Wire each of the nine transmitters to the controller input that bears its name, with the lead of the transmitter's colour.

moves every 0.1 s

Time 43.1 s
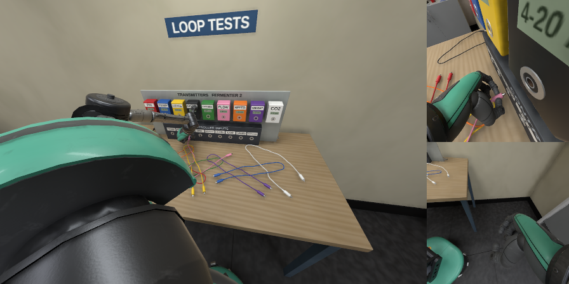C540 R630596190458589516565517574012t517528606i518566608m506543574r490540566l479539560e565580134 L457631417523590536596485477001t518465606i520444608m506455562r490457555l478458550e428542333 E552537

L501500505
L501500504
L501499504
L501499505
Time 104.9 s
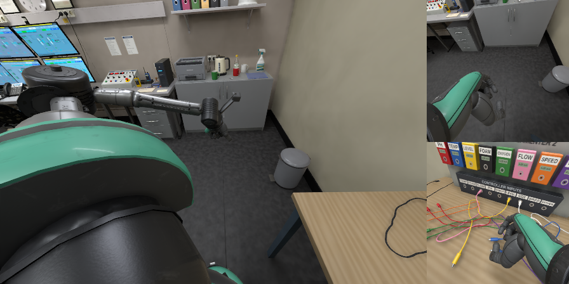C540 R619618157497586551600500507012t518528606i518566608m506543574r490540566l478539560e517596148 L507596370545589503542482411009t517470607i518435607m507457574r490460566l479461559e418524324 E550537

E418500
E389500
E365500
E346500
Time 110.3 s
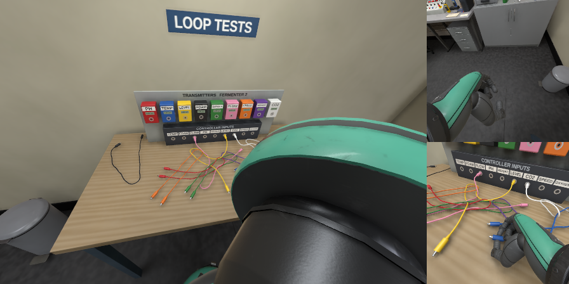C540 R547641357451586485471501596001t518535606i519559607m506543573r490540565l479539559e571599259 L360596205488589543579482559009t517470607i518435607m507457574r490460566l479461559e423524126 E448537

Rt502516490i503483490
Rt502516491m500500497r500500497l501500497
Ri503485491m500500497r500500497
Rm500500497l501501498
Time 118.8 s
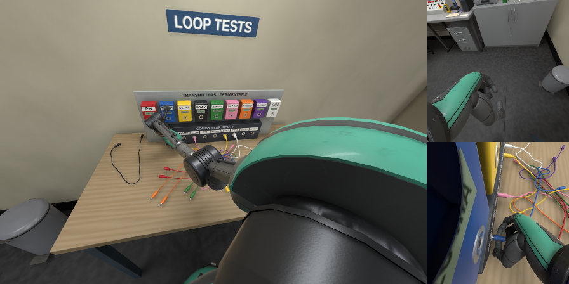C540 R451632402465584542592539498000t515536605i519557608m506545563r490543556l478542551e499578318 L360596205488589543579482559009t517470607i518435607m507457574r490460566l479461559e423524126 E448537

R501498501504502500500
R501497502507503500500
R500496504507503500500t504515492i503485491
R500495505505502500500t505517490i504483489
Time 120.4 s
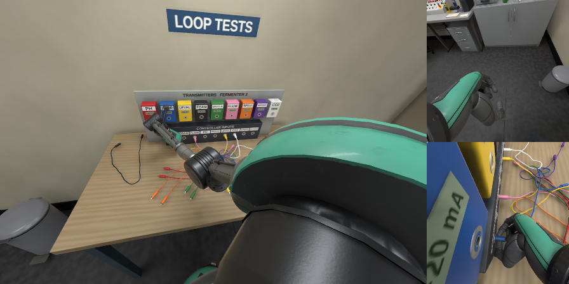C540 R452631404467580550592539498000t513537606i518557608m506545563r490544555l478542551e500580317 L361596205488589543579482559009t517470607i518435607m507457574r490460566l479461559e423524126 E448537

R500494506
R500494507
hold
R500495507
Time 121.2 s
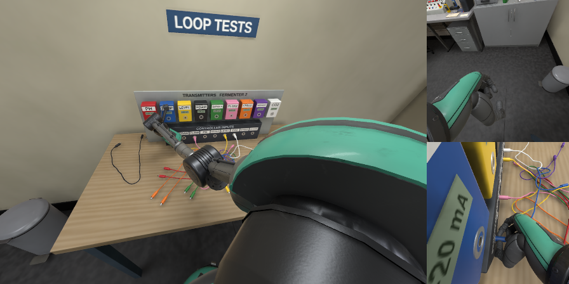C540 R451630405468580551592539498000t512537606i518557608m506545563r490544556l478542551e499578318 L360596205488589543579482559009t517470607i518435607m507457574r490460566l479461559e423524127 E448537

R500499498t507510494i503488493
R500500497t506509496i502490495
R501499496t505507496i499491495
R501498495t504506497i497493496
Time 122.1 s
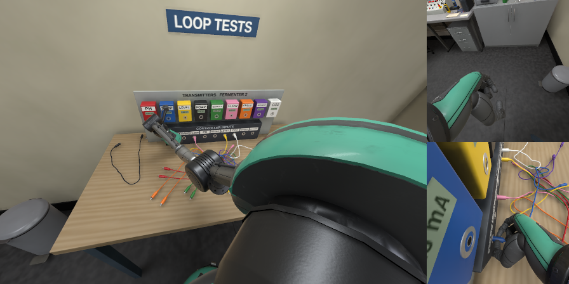C540 R452630402467579551592539498002t517535607i518557609m506545563r490543556l478542551e500582316 L360596205488589543579482559009t517470607i518435607m507457574r490460566l479461559e423524126 E448537

Rr500499501
Rt500503498i500498498m500499503r500499502l500500501
Rt500498499i499503498m500499507r500499503l500499503
Rt500495500i499507499m500499508r500498507l501498506
Rt500494501i499507500m500500504r500499507l500499504
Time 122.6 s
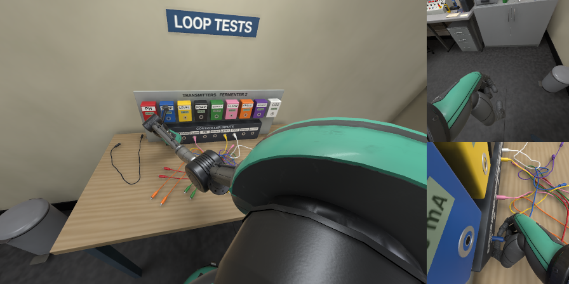C540 R452630402467579551592539498002t517534606i518559608m506543568r490541559l478540553e500582315 L360596205488589543579482559009t517470607i518435607m507457574r490460566l479461559e423524126 E448537

Rt500496500m500500502r500499506
Rm500500502r500500504l500500502
Rm500500503r500500504
R501499498
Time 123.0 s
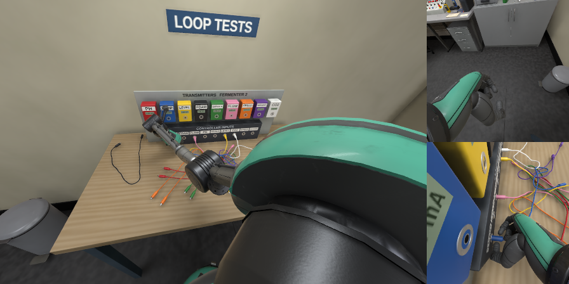C540 R452630402467580551592539498010t517529606i517565608m506543573r490540567l478539558e500582316 L360596205488589543579482559009t517470607i518435607m507457574r490460566l479461559e423524126 E448537

R504492492l500500501e508508498
R507484485500499500500
R510479478501493498500
R511478473501487496500t500499500i500501499r500500499
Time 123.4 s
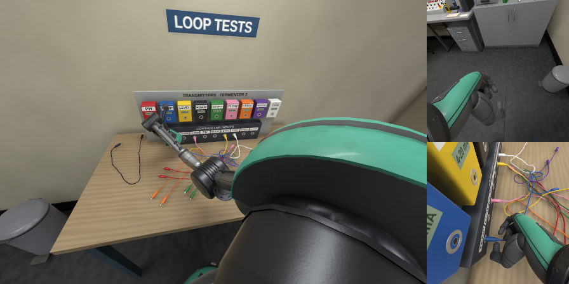C540 R453626398467580551592539500010t517529606i517565608m506543574r490540568l478539559e506588313 L360596205488589543579482559009t517470607i518435607m507457574r490460566l479461559e423524126 E448537

R509482473501483495500r500500498
R505487477501482494500t500499500i500501500
R503492480501481494500
R502494482501481494500
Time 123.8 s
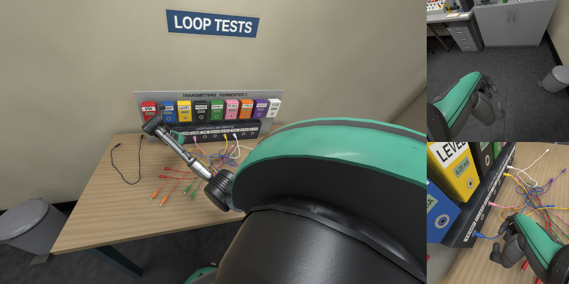C540 R457619386461582542592531526012t517528606i517566608m506543574r490540567l478539559e516595309 L360596205488589543579482559009t517470607i518435607m507457574r490460566l479461559e423524126 E448537

R501496483501481495500
R500497484502482495500e523506499
R500498484503482495500
R500500485503481495500
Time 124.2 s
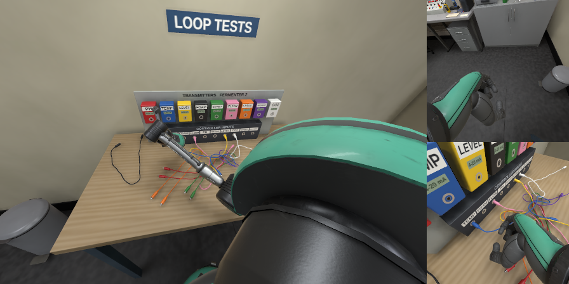C540 R457618379457584533583523550012t517528606i517566608m506543574r490540566l478539559e525598308 L360596205488589543579482559009t517470607i518435607m507457574r490460566l479461559e423524126 E448537

R499501485503481496500
R499501486503482496500
R499502486504482496500
R499503486504481496500
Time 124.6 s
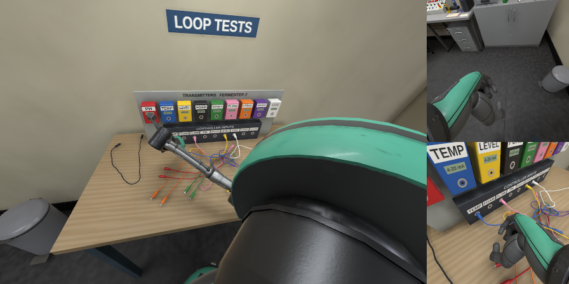C540 R456618373454585526570517569012t517528606i517566608m506543574r490540566l478539559e534600306 L360596205488589543579482559009t517470607i518435607m507457574r490460566l479461559e423524126 E448537

R498504486504481497500
R498505486504481497500
R498507485504482497500e525497501
R498508486505482498500e526496502
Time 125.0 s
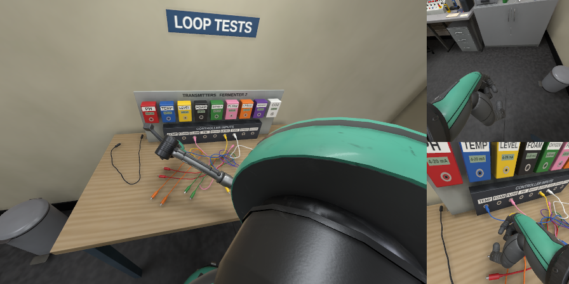C540 R455621366453586517547508588012t517528606i517566608m506543574r490540566l478539559e544599306 L360596205488589543579482559009t517470607i518435607m507457574r490460566l479461559e423524126 E448537

R497510486505481499500
R497514486505482499500
R498518486503486499500
R498522488502491499500
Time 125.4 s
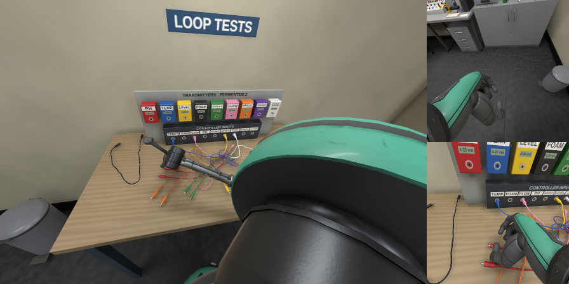C540 R454626360451586511524501597012t517528606i517566608m506543574r490540566l478539559e553598306 L360596205488589543579482559009t517470607i518435607m507457574r490460566l479461559e423524126 E448537

R499522492
R499519496
R500512499
R500504500
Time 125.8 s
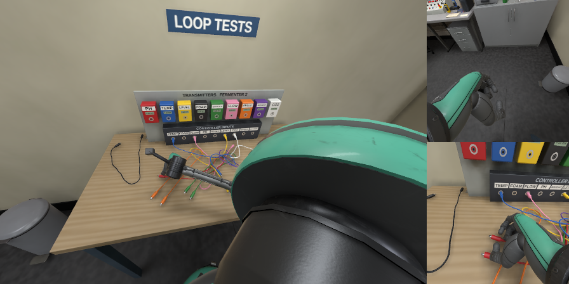C540 R454634358451587510520500598012t517528606i517566608m506543574r490540566l478539559e555599303 L360596205488589543579482559009t517470607i518435607m507457574r490460566l479461559e423524126 E448537

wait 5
R500499500
hold
hold
hold
R500500503t500501500i500498499
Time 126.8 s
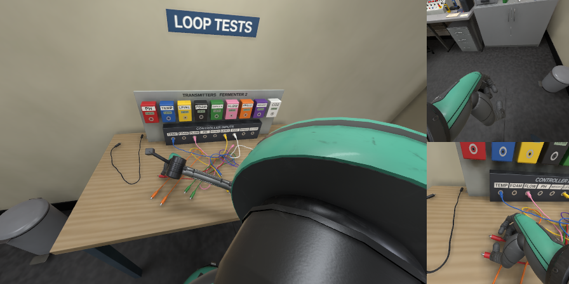C540 R454634358451586510520500598012t517528606i517566608m506543574r490540566l478539559e554599303 L360596205488589543579482559009t517470607i518435607m507457574r490460566l479461559e423524126 E448537

R499501506t500504499i500496498m500500499r500501498l501500499
R499502507t500501500i500499500m499500500r500500499l501500500
R500503507t500503499i500497499m500500499r500500499l501500499
R500504507501500500500t500499501i500501501m500500501r500500501l500500501e500497504
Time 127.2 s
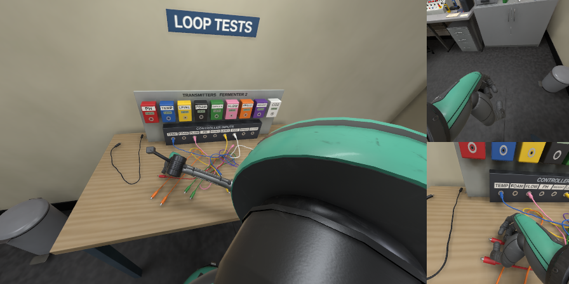C540 R454635361451586510520500598007t517531606i518563607m506543573r490540565l479539558e554599304 L360596205488589543579482559009t517470607i518435607m507457574r490460566l479461559e423524126 E448537

R500505506
R500507504i500501501
R500510501t500499500
R500510500
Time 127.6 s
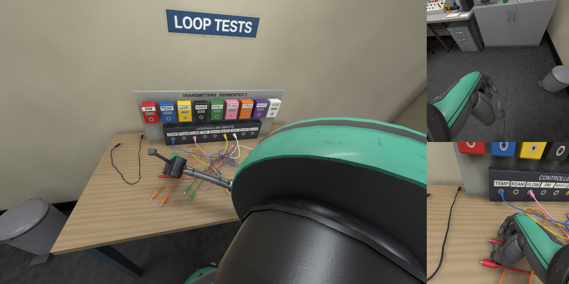C540 R454639362451586511520499598010t517530606i518565608m506543574r490540566l479539559e553598304 L360596205488589543579482559009t517470607i518435607m507457574r490460566l479461559e423524126 E448537

R500509499
R500507500
R500505500
R500502500
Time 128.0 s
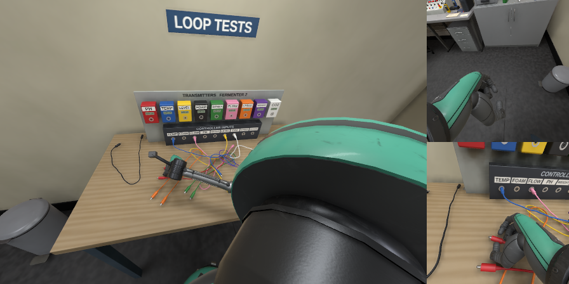C540 R453641362451586511520499598010t518530606i518565608m506543574r490540566l479539559e553599304 L360596205488589543579482559009t517470607i518435607m507457574r490460566l479461559e423524126 E448537

hold
Rl500499500
hold
Rt500502500i500497500
Rt500505500i500495500
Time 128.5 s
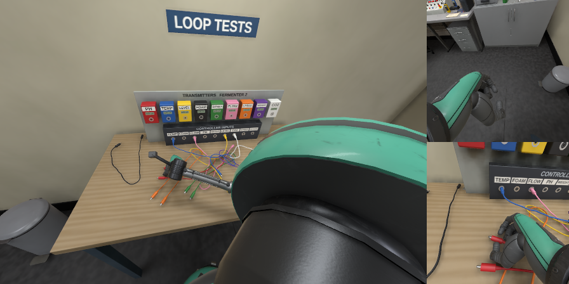C540 R454641362451586511520499598009t518530606i518564608m506543574r490540566l479539560e553599304 L360596205488589543579482559009t517470607i518435607m507457574r490460566l479461559e423524126 E448537

hold
Ri501495500
Ri501495500
Rt500499500i501495500
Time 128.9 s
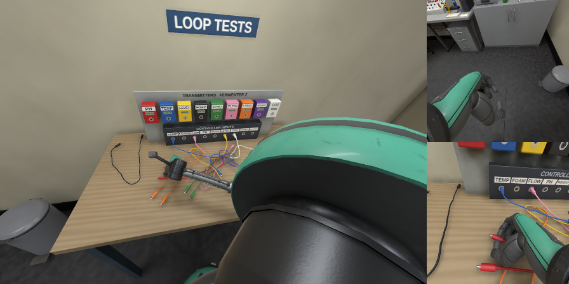C540 R454641362451586511520499598002t518534606i519559608m506543574r490540566l479539559e553599304 L360596205488589543579482559009t517470607i518435607m507457574r490460566l479461559e423524126 E448537

Rt500504498i501494497m500500499r500500499l500501499
Rt501512494i502488493m500500497r500500497l501501498
Rt502518490i503484489l501500497
Rt502516492i503486491m500500497r500500497l501500497
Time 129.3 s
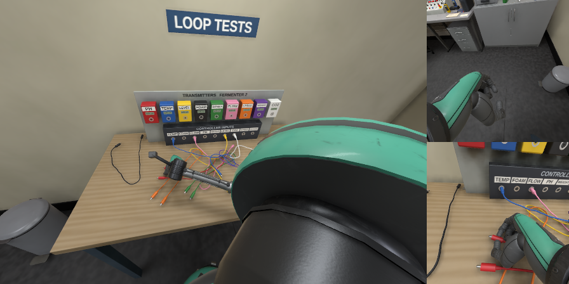C540 R454642362451586511520499598000t518535605i519556607m506543572r490540564l479539558e553599304 L360596205488589543579482559009t517470607i518435607m507457574r490460566l479461559e423524126 E448537

Rt501511495i502489494m500500497r500500497
Rt501508497i502491496m500500497r500500497l500500498
Rt501509496m500500497r500500497l500500498
Rt501511495i501489494m500500497r500500497l500501498
